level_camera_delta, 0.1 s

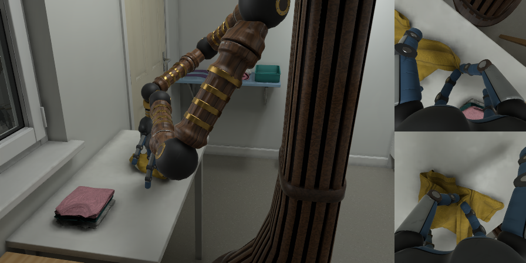R -199 686 1418, 0 100 0, 87 0 -49, 11, tips 0 -16 176, 144 0 159, 0 14 175, -143 0 160. L -139 658 1197, -1 100 1, 92 1 -39, 0, tips 0 11 174, 116 0 177, 2 -8 172, -116 0 177. Base. Camera 1521, 0 38 92, 100 1 0

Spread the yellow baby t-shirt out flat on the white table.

R502500499500500500503t500500503i502500499m500502504r497500497 L500500500t500484489i500500500m498522484r500500500 B500500500
